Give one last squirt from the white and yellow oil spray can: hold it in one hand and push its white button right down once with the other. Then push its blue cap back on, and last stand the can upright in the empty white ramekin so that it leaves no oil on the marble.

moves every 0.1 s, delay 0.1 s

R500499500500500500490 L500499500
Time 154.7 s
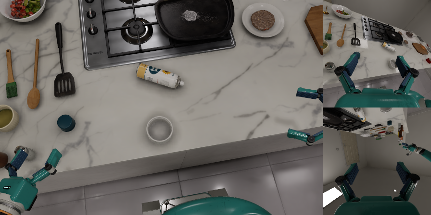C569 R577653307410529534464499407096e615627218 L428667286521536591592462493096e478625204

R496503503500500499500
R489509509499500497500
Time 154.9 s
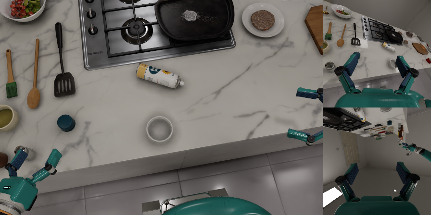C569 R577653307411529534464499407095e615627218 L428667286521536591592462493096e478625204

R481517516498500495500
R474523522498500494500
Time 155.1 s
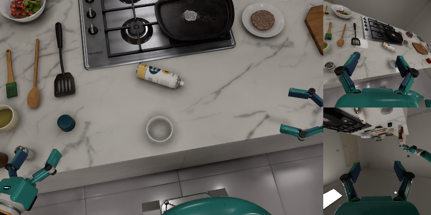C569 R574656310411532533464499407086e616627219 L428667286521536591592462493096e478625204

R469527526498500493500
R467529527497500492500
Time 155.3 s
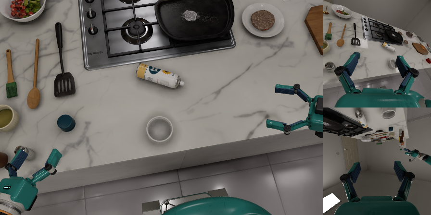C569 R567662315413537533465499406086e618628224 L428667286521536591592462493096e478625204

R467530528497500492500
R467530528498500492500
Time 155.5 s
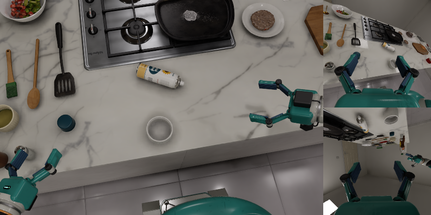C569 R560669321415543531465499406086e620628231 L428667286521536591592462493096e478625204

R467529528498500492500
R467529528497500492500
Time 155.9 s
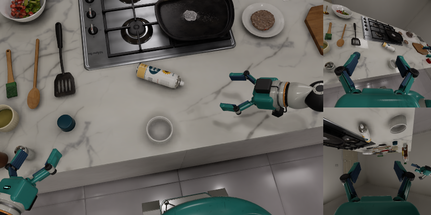C569 R545682334421554528466499406086e616628250 L428667286521536591592462493096e478625204

R467529528498500492500
R467529528498500492500
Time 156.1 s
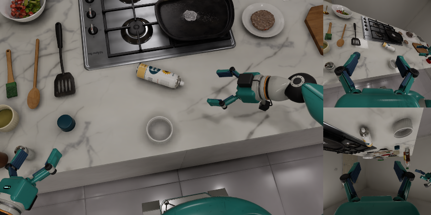C569 R538689340424560527466500406086e612630260 L428667286521536591592462493096e478625204

R467530529497500492500
R467530529497500493500
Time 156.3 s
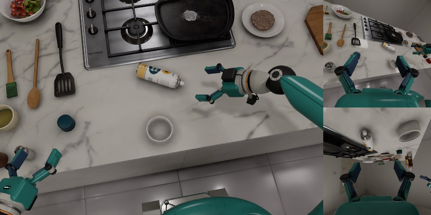C569 R531695346428565525467500406086e606633269 L428667286521536591592462493096e478625204

R467530528498500493500
R467529528498500492500
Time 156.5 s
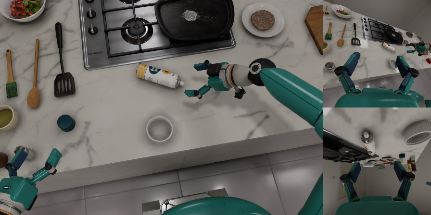C569 R523702352432569523467499406086e599637278 L428667287521536591592462493096e478625204

R468528527498501492500
R469527526498501493500
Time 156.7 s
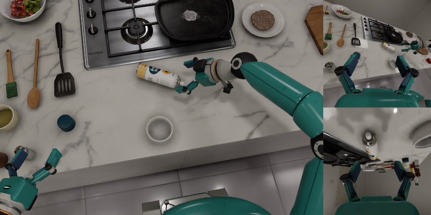C569 R516709358436574522467500405086e591642286 L428667286521536591592463493096e478625204

R474523522498500494500
R481517517499500495500
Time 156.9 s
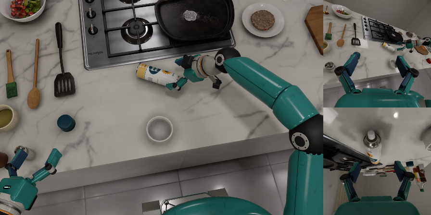C569 R510715364440578520467499405086e584648292 L428667287521536591592462493096e478625204

R489509510
R496503503
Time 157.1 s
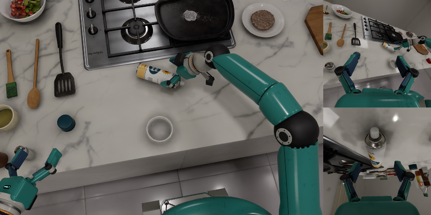C569 R506718367443580519468500405086e578654296 L428667287521536591592462493096e478625204

hold
hold
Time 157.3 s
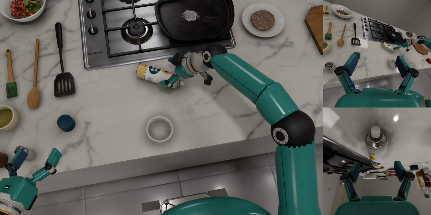C569 R505719367443580520467500405086e577655297 L428667286521536591592462493096e478625204

hold
hold
R501498500
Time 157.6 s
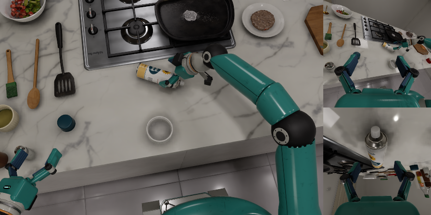C569 R505719367443580520467500406086e577655297 L428667287521536591592462493096e478625204

R501497500
R500497500
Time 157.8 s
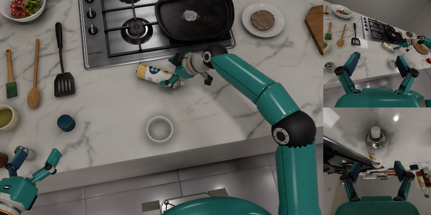C569 R506719367443580520467500406086e577655297 L428667287521536591592462493096e478625204

hold
hold
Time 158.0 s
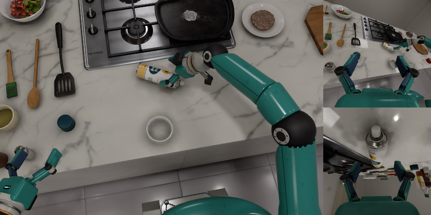C569 R506718367443580520467500406086e577655297 L428667287521536591592462493096e478625204

R499500500
R494507502
R488514503
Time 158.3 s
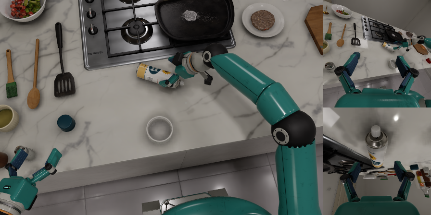C569 R505718367443580520467500406086e577655297 L428667286521536591592462493096e478625204

R483519505500501499500
R481521506
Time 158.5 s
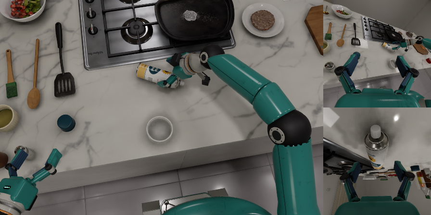C569 R503722368443580520467500405086e575658298 L428667286521536591592462493096e478625204

R483519505500501500500
R487514503
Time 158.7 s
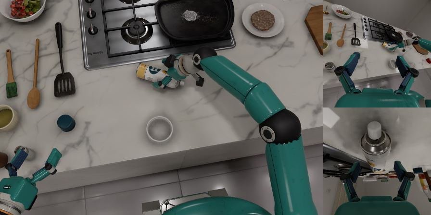C569 R499727370444580520466500406086e571662300 L428667286521536591592462493096e478625204

R493507501
hold
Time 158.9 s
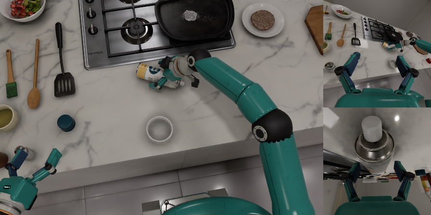C569 R496730370444580520466500406086e568665301 L428667287521536591592462493096e478625204

hold
R501499500500500500460
R500499500500500500460
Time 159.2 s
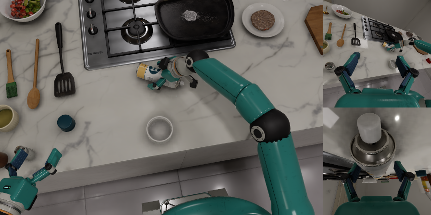C569 R495731370444580520466500406086e568666301 L428667286521536591592462493096e478625204

R500499500500500500460
R500498500500500500460
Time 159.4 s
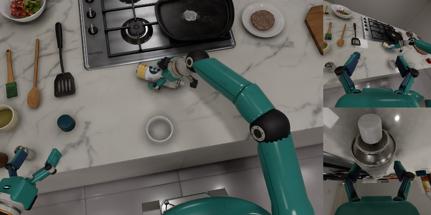C569 R495731371444580520466500406083e568666302 L428667287521536591592462493096e478625204

R500498499500500500460
R500499499500500500460
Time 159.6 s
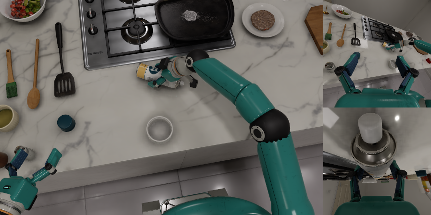C569 R495731371444580520466500406059e568666302 L428667287521536591592462493096e478625204

R500499499500500500490
R500499499500500500490
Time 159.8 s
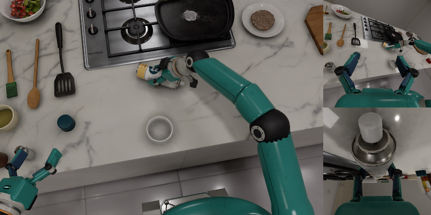C569 R495731371444580520466500406051e568666302 L428667287521536591592462493096e478625204

R500497499500500500490
R500488500
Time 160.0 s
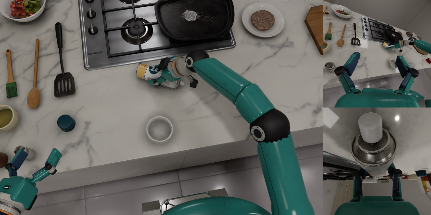C569 R495731371444580520466500406051e568666302 L428667287521536591592462493096e478625204

R500475500
R501462498503497500500
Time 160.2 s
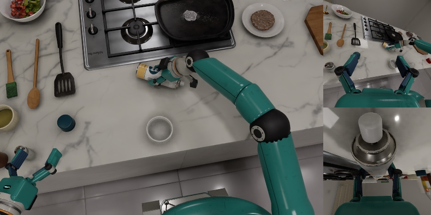C569 R495730371444580520466500406051e568665301 L428667287521536591592462493096e478625204

R501458497505492500500
R501468496508488499500
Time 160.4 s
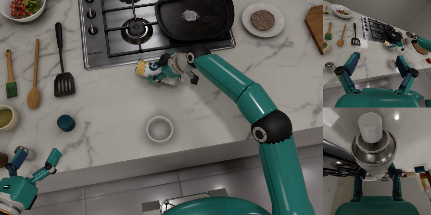C569 R495722370443580521468501405051e568663300 L428667287521536591592462493096e478625204

R501484495509486498500
R501492494510484498500
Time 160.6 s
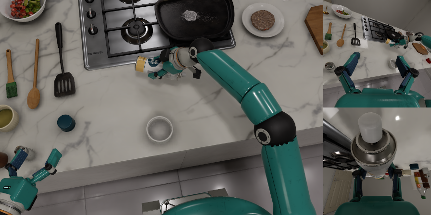C569 R495715370442579520476507403051e569660298 L428667286521536591592462493096e478625204

R501494494510484499500
R501495495510484499500
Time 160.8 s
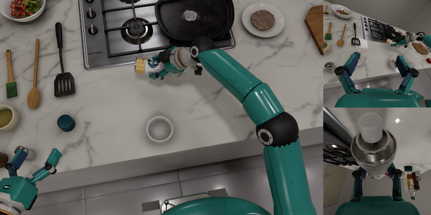C569 R496713369441578519488515402051e570659298 L428667287521536591592462493096e478625204

R501495495510484498500
R501495495511484498500
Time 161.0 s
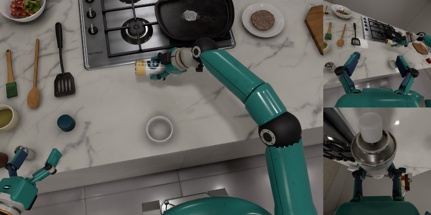C569 R496713368439577518500522403051e570658298 L428667287521536591592462493096e478625204

R501495494511485499500
R502495494510485499500
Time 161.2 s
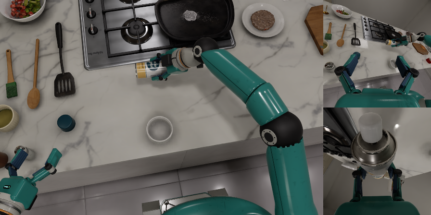C569 R496712367438577517512530405051e571658297 L428667287521536591592462493096e478625204

R502495494510484498500
R501495495511484498500
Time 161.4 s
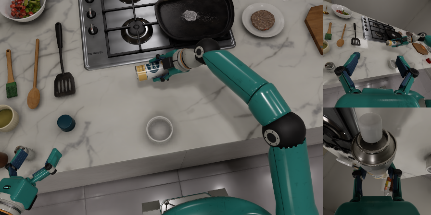C569 R496711365437576516523537410051e572657297 L428667286521536591592462493096e478625204

R501495494511485499500
R501494494511485499500
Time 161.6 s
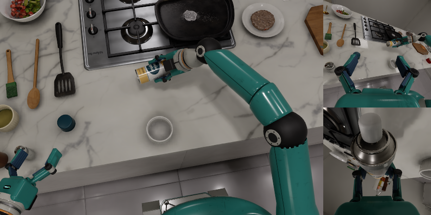C569 R496711364437576514534544417051e573656296 L428667287521536591592462493096e478625204

R501495494511484499500
R501495494511484499500
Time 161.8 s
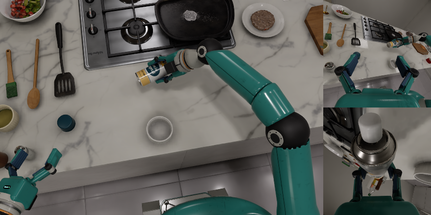C569 R497710363435575513544551426051e573655296 L428667287521536591592462493096e478625204

R501495495511485499500
R502494495511485500500
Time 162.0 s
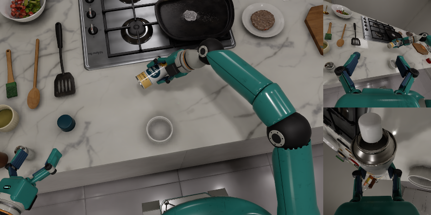C569 R497709362435575512553556436051e574655296 L428667287521536591592462493096e478625204

R502495494511485500500
R501495494512485500500
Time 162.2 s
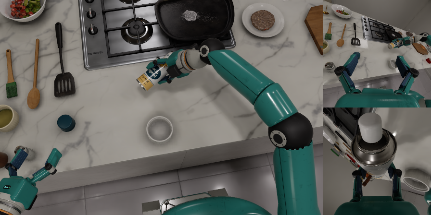C569 R497708361433574510559561447051e575654295 L428667287521536591592462493096e478625204

R501495495512485500500
R501495495512486500500
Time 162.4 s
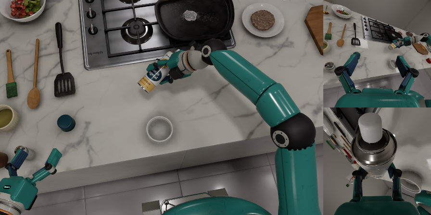C569 R497708360432573509565565460051e576653295 L428667287521536591592462493096e478625204

R501495494512486500500
R501495494512485500500
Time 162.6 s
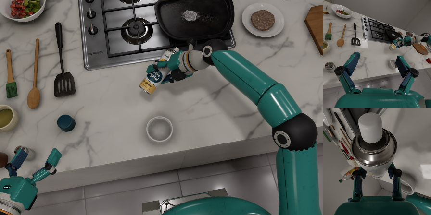C569 R497707359431572508568568474051e576653295 L428667287521536591592462493096e478625204

R501495494512485500500
R502495495512486500500
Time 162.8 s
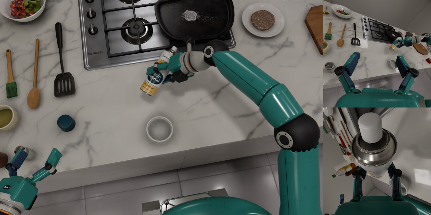C569 R497706358431572507571570488051e577652294 L428667287521536591592462493096e478625204

R502494495512486501500
R501494494512486501500
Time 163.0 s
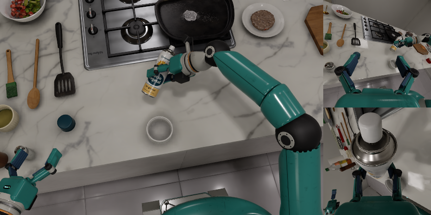C569 R498705356430571506571570502051e578651294 L428667287521536591592462493096e478625204

R501495494513486501500 L501498500500501500460
R501496494513486501500 L507498505500503502460
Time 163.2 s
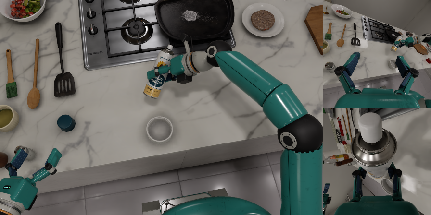C569 R498704355429570505570570516051e578651293 L428667287521536591592462493096e478625204

R502495495513486501500 L515498511500506503460
R502495495513486501500 L523497517500510505500
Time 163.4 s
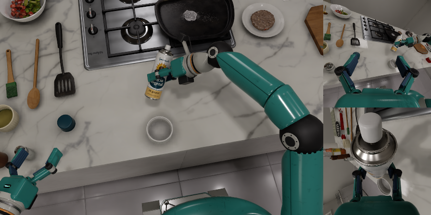C569 R498704354428569504567568531051e579650293 L429667288523536591593463491096e478625204

R501495495513486501500 L527496521500512506460
R500495494513486501500 L529496523500513506460
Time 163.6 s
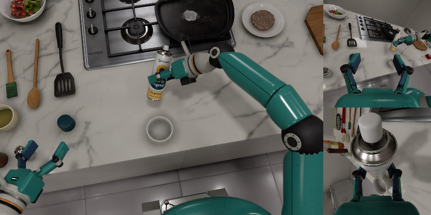C569 R499703353427568503562565544051e580649292 L434666291528537589593467485078e477625203

R501495494513487501500 L530496523501513506460
R502495494513487502500 L529496523501513507460
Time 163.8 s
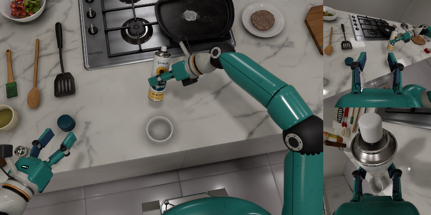C569 R499703352426567502556560557051e580649292 L440666297534539586593471476056e474626203

R502494494513486502500 L529496523500514507460
R501494495514486501500 L530496523500514506461
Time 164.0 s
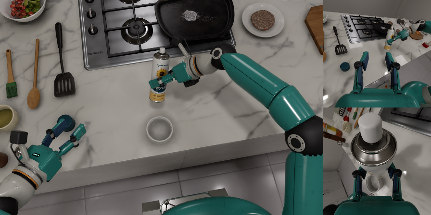C569 R499702351425566502549555568051e581648291 L447665302540540582591476467039e472626203

R500495495514487502500 L530496524501513506500
R501495494513487502500 L529496523501513507500
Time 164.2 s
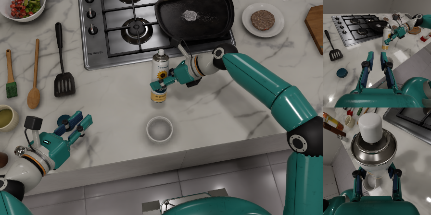C569 R499701350424565500541547578051e582647291 L453665307547543577588480457012e469627206

R502495494513487502500 L529496523500513507500
R501495494514487502500 L529496523500513506500
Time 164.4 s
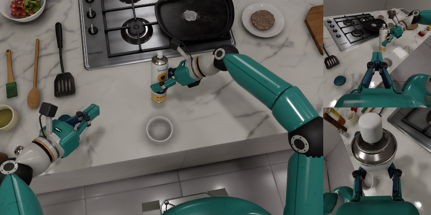C569 R499700349423564499532540586051e582647290 L460664312552545573585485449000e466628209

R501495495514487502500 L529497523501514506500
R501495495514487502500 L529497523501514506500
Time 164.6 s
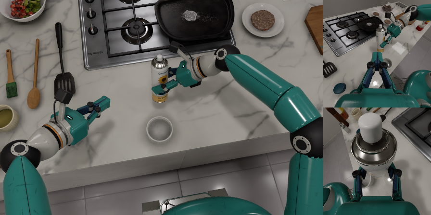C569 R499700348422563498523531592051e583646290 L466664318557548567580489441000e464628214

R502495494513487502500 L529496523500513506500
R501495494513488502500 L529496523500513506500
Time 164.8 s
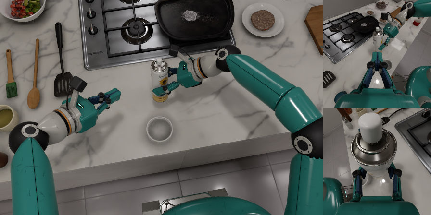C569 R500699347421562497513521597051e584646290 L472663323561551561573493432000e462629220

R501495495512489502500 L528496521501512506500
R501496496509491502500 L523497517501510505500
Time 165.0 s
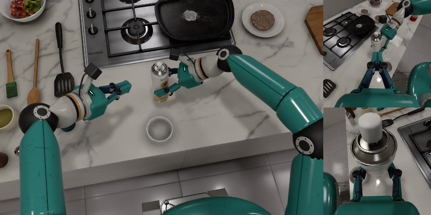C569 R500698346421561496504511599051e584645289 L479663328564554554566496425000e461630228

R501496497507493501500 L516497512500508503500
R501497498 L509497507
